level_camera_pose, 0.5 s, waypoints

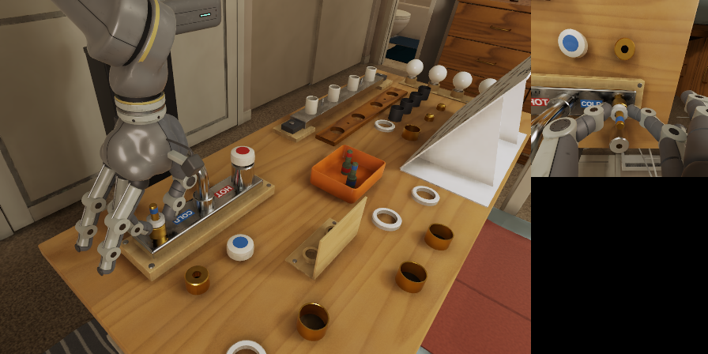R -153 390 408, -3 100 -3, -65 -4 -76, 22, tips 0 -24 175, 30 102 172, 0 21 177, -30 102 173. Base. Camera 468, 3 60 80, 100 -4 0
R462598352497600497435496424022t500500500i500500500m500500500r500500500 B500500500

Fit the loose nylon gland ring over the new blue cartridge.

R462598352497600496436495424024t500498500i500499501m500501500r500499500
